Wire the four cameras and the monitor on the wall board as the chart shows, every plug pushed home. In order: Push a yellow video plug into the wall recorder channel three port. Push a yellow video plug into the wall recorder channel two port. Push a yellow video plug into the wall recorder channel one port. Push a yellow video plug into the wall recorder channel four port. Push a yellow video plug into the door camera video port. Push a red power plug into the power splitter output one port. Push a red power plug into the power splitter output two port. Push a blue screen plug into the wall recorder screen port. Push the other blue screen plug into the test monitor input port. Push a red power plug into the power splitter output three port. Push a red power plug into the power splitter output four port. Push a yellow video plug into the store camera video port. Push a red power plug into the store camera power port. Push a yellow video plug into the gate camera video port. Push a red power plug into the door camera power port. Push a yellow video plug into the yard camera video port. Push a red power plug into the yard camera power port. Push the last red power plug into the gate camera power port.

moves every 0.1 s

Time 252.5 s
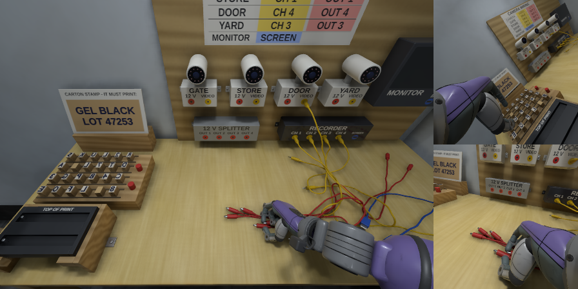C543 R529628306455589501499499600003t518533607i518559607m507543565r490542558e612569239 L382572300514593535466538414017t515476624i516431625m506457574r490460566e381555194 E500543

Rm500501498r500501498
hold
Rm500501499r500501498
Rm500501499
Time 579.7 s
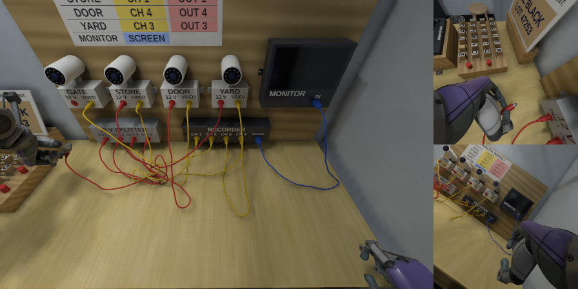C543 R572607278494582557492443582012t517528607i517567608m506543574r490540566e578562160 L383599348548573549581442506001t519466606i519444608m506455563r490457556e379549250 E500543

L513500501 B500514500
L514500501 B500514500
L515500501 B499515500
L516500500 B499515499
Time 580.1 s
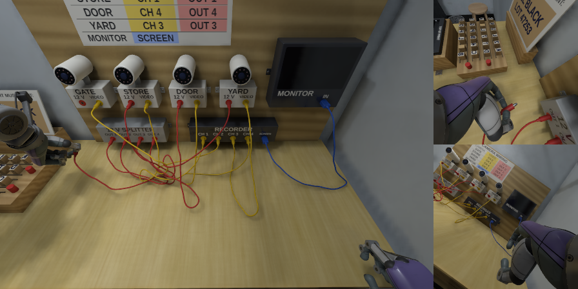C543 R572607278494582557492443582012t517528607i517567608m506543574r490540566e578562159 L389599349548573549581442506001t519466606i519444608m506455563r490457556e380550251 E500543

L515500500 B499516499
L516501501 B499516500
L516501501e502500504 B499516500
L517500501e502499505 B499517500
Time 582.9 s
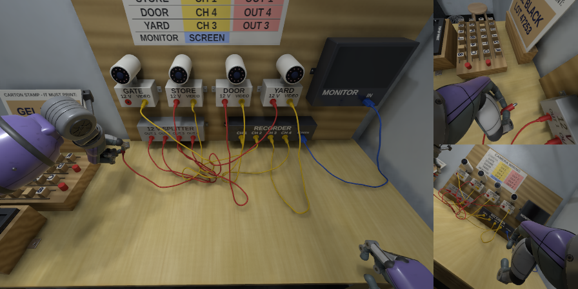C543 R572607278494582557492443582012t517528607i517567608m506543574r490540566e577562159 L424600351548573549581442506001t519466606i519444608m506455563r490457556e388557262 E500543

hold
hold
hold
hold
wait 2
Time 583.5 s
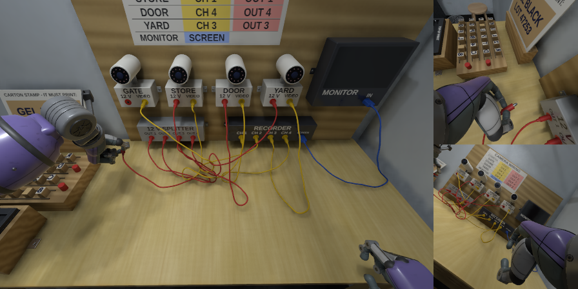C543 R572607278494582557492443582012t517528607i517567608m506543574r490540566e577562159 L424600351548573549581442506001t519466606i519444608m506455563r490457556e388557262 E500543

L501491503499502497500
L501480506498505493500
L501469509497508489500
L502460512496511486500
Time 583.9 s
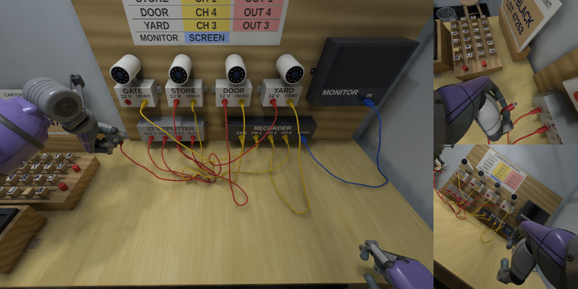C543 R572607278494582557492443582012t517528607i517567608m506543574r490540566e577562159 L425589353561567542574433501001t519466606i519444608m506455563r490457556e388554264 E500543

L503454514496512484500
L502456516496512484500i501506497
L502471522497509488500t500493497i501507496
L502488527498505493500t500492497i501508496
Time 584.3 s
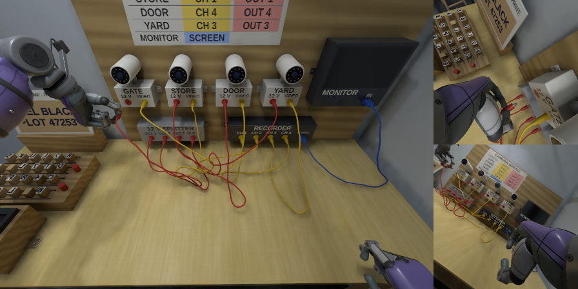C543 R572607278494582557492443582012t517528607i517567608m506543574r490540566e577562159 L427573361579555528558419495001t518466606i519444608m506455563r490457556e393549273 E500543

L501500524t500491496i501509495
L500503518t501490495i502510494
L499502510t501491496i502509495
L499501504t500495498i501506497
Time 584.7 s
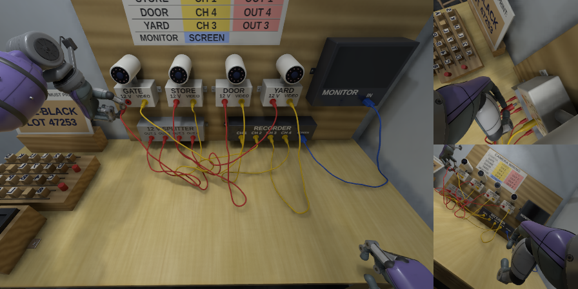C543 R572607278494582557492443582012t517528607i517567608m506543574r490540566e577562159 L427574368580554527557418495001t518465606i519444608m506455563r490457556e399547280 E500543

Li501505497
hold
hold
hold
hold
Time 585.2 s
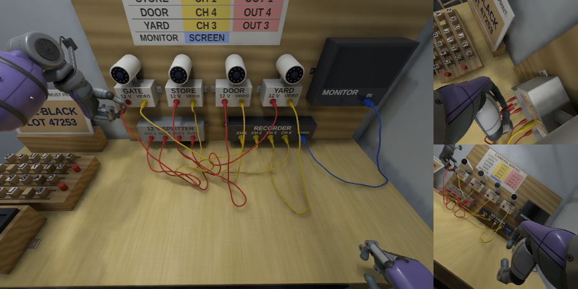C543 R572607278494582557492443582012t517528607i517567608m506543574r490540566e577562159 L427574368580554527557418495001t518465607i519444608m506455563r490457556e399547280 E500543

L500500505501500500500t501494497i502507496
L500501510
L500501511501501500500i501507496
L499500509t500493497
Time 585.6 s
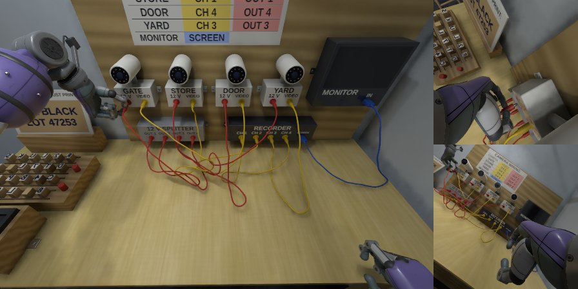C543 R572607278494582557492443582012t517528607i517567608m506543574r490540566e577562159 L427574371580554527557418493001t518465606i520444608m506455563r490457556e402546283 E500543

L498499507
L498498506
L499498504i502508495
Lt502491495i502509494
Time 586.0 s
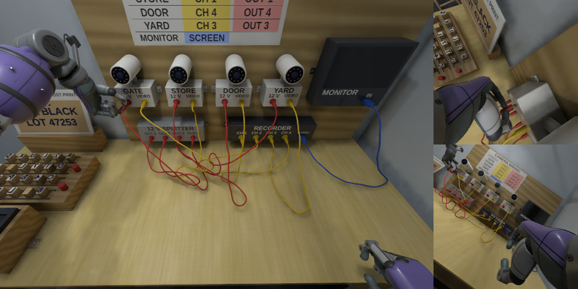C543 R572607278494582557492443582012t517528607i517567608m506543574r490540566e577562160 L426574374580554527557418493001t517465606i519444608m506455563r490457556e404544285 E500543

Lt503490494i502511493
Lt503488494i502512492
Lt503487493i502513491
Lt503486492i502515490
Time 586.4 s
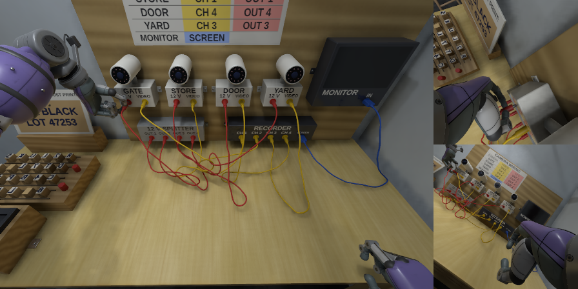C543 R572607278494582557492443582012t517528607i517567608m506543574r490540566e577562160 L426574373580554527557418493000t517465606i520444608m506455563r490457556e404545285 E500543

Lt504484491i503516489
L501498502t504482490i503517488
hold
L500499503
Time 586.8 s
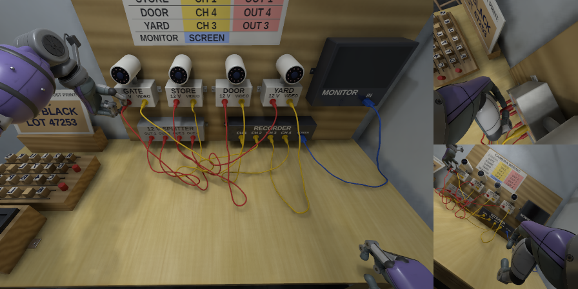C543 R572607278494582557492443582012t517528607i517567608m506543574r490540566e577562160 L426574374580554527557418493000t517465606i519444608m506455563r490457556e404544285 E500543

L500499505i504518487
L501498506
L501498507
L501498507
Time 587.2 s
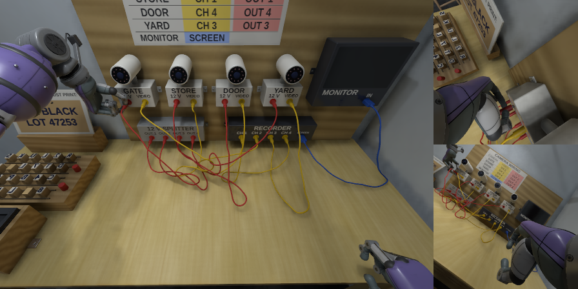C543 R572607278494582557492443582012t517528607i517567608m506543574r490540566e577562160 L426574375580554527557418493000t517464606i518444609m506455563r490457556e405544286 E500543

L501497508
L501497508
L501497508
L501497508
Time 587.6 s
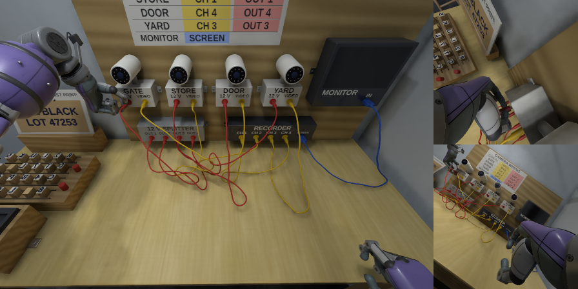C543 R572607278494582557492443581012t517528607i517567608m506543574r490540566e577562160 L426573376580554527557418494000t516464606i518444609m506455563r490457556e407542288 E500543

hold
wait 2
L503497504
L503497503501500500500
L504497504
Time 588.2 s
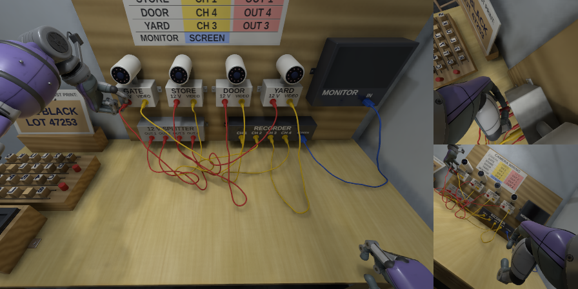C543 R572607278494582557492443582012t517528607i517567608m506543574r490540566e577562160 L426573377580554527558419494000t516464606i518444609m506455563r490457556e408542288 E500543

L504498504
L505498505
hold
hold
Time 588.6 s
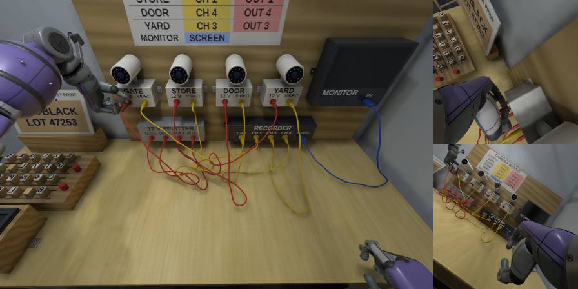C543 R572607278494582557492443582012t517528607i517567608m506543574r490540566e577562160 L426574377579554527558419494000t516464606i518444609m506455563r490457556e408542288 E500543

L504497506t506483490
hold
hold
hold
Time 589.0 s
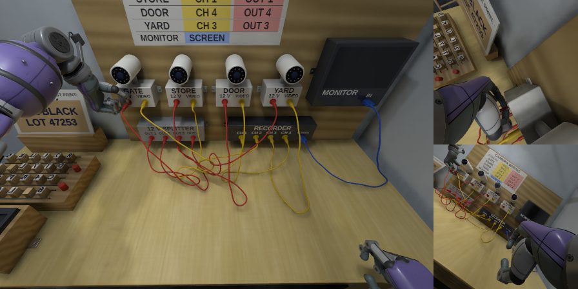C543 R572607278494582557492443582012t517528607i517567608m506543574r490540566e577562160 L426574377579554527558419494000t517464606i518444609m506455563r490457556e408542288 E500543

hold
hold
hold
L502498502t503487493i503514490
L500500501500500500500t501496498i501505497
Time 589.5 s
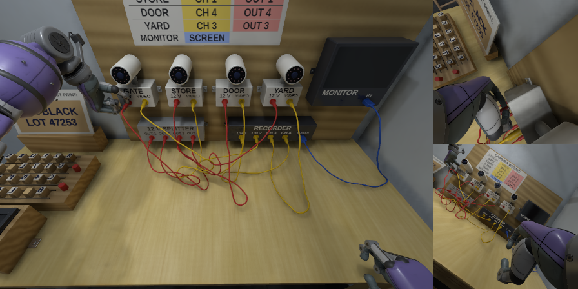C543 R572607278494582557492443582012t517528607i517567608m506543574r490540566e577562160 L426574377579554527558419493000t518464606i519444609m506455563r490457556e408542288 E500543

L500500501t500501500i500499500
Lt500501500
Lt500502500i500498500
L500500499t500503500i500498500
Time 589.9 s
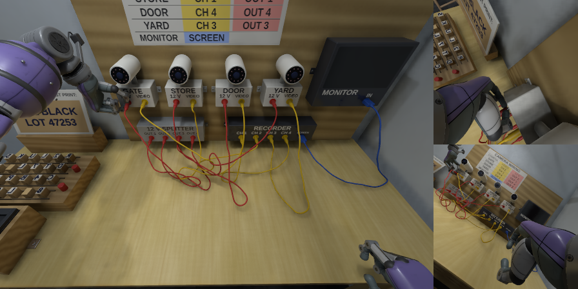C543 R572607278494582557492443582012t517528607i517567608m506543574r490540566e577562159 L426574377579554527558419494002t517465606i518442609m506455563r490457556e408542288 E500543

L500501495t500506500i499493499m500501502r500501502
L500501490t500506500i499492499m500501506r500501505
L500501488t500504500i499494499m500502507r500501505
L500502488i500498500m500501507r500501505e486504489
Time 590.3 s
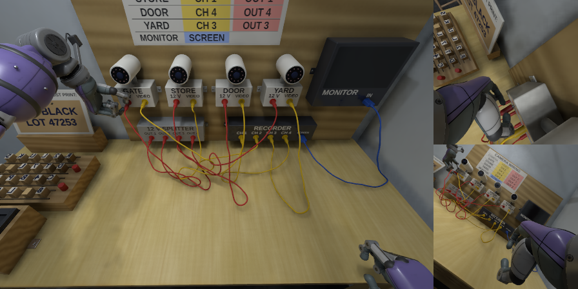C543 R572607278494582557492443582012t517528607i517567608m506543574r490540566e577562159 L426574374579554527558419494011t517471606i517434608m506457568r490458560e404545285 E500543

L500502489m500500506r500501505
L500501490r500501505
L500501494
L500500498m500500501
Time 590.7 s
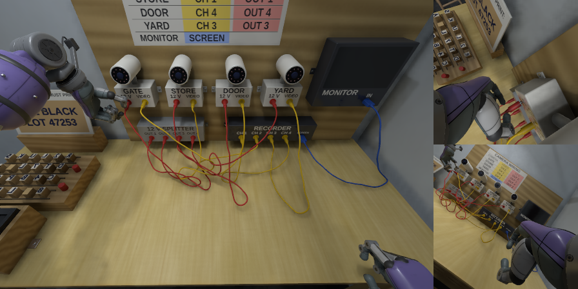C543 R572607278494582557492443582012t517528607i517567608m506543574r490540566e577562160 L426575370579554527558419494011t517472606i518434608m506457573r490460565e400546281 E500543

hold
hold
L502501501t500495500i500505500
L504503502
L503503502i500505500
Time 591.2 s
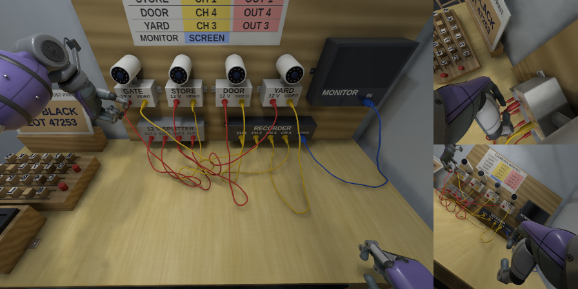C543 R572607278494582557492443582012t517528607i517567608m506543574r490540566e577562159 L427576370579554527558419494005t517468606i518438608m507457574r490460566e401546282 E500543

L501501501i501505500
Lt500499500i501505500
Lt500499500i501506500
Lt500497500i500506500
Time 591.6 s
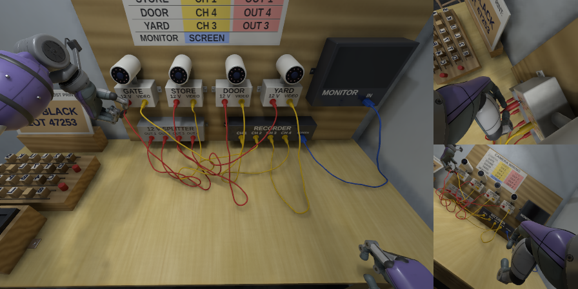C543 R572607278494582557492443582012t517528607i517567608m506543574r490540566e577562159 L427576370579554527558419494000t517466606i519444608m507457574r490460566e401546282 E500543

Lt500497500i500505499
L499499500t500499500i500501499
L498497500t501498498i501503497
L497496500t500495496i501506496m500500497r500500497
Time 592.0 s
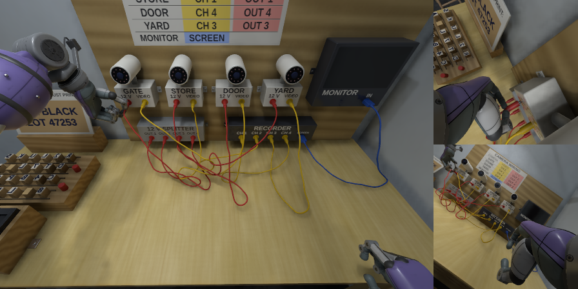C543 R572607278494582557492443582012t517528607i517567608m506543574r490540566e577562159 L427575370579554527558419494000t517465607i519446608m507457574r490460566e401546282 E500543

L498497501t501493495i502508495
L499498502t501492496i502509495m500500497r500500497
L500498503t501491495i502510494m500500497r500500497
L500498504m500500497
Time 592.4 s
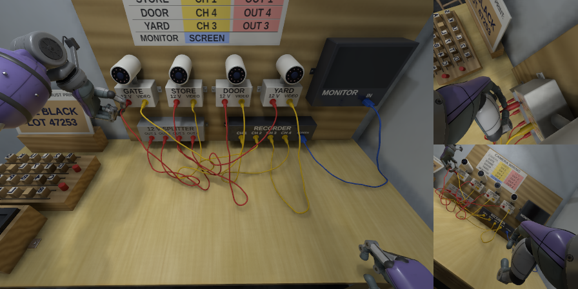C543 R572607278494582557492443582012t517528607i517567608m506543574r490540566e577562160 L426574370579554527558419494000t517465606i520446608m507457570r490460562e401546282 E500543

L501498506t501490495i501512493m500500497r500500497
L502498507m500500497r500499497
L502498507
L502498507m500500497r500499497
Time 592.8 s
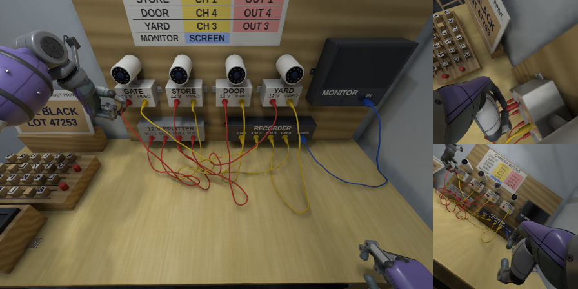C543 R572607278494582557492443581012t517528607i517567608m506543574r490540566e577562160 L426574371579555527558419494000t516465606i519446608m507457566r490459558e402545283 E500543

L502498507
hold
Lt503489495m500499498r500499499
hold
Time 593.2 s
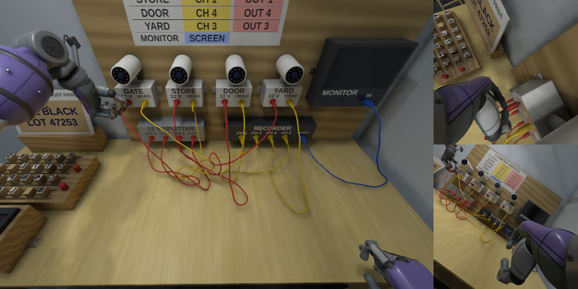C543 R572607278494582557492443581012t517528607i517567608m506543574r490540566e577562160 L426574372579555527558419494000t516465606i519446608m507456564r490458556e402545284 E500543

hold
L502499506
L503500506
L503501505
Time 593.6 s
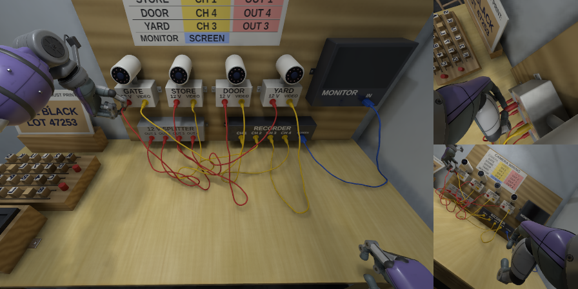C543 R572607278494582557492443581012t517528607i517567608m506543574r490540566e577562160 L427574372579554527558419494000t515465606i519446608m507456563r490457556e403545284 E500543

L503501505
L503500506
hold
L502499506
